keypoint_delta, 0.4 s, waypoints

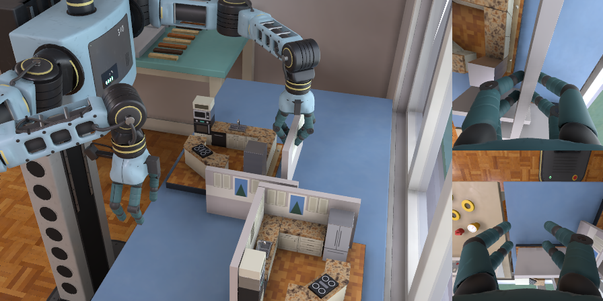R -175 667 740, 0 100 0, 26 0 96, 50, tips 19 -33 131, 19 33 131, -19 33 131, -19 -33 131. L 166 719 1051, 0 100 -1, 100 0 -7, 10, tips 18 16 130, 19 -11 131, -19 -19 130, -19 7 131. Base. Camera 894, 0 59 81, 100 0 0

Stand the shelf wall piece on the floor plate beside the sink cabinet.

R499500500500499496502500505t500500500r500500500 L472375542490500497511501504t500479489i500532479m500532483r500470478 B500500500
